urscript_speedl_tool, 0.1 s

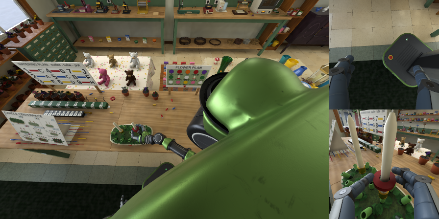R -222 794 321, -65 31 69, 68 -15 72, 41, tips 0 -30 146, 12 25 146, -12 30 147. L -260 1106 -149, 5 89 45, 98 3 -17, 126, tips 0 75 145, 12 -74 147, -12 -74 147. Base. Head -42 57. Camera 1811, 0 85 53, 100 0 0

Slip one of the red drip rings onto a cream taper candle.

speedl(in_tool([-0.072, -0.011, 0.017, 0.00, 0.00, 0.00]), a=5) # right
rq_move(204) # right
set_thumb([0.000, 0.000, 0.000]) # right
set_index([0.000, 0.000, 0.000]) # right
set_middle([0.000, 0.000, 0.000]) # right
speedl(in_tool([0.000, 0.000, 0.000, 0.00, 0.00, 0.00]), a=5) # left
rq_move(0) # left
set_thumb([0.000, 0.000, 0.000]) # left
set_index([0.000, 0.000, 0.000]) # left
set_middle([0.000, 0.000, 0.000]) # left
set_base([0.000, 0.000, 0.00])
set_head([0.00, 0.00])
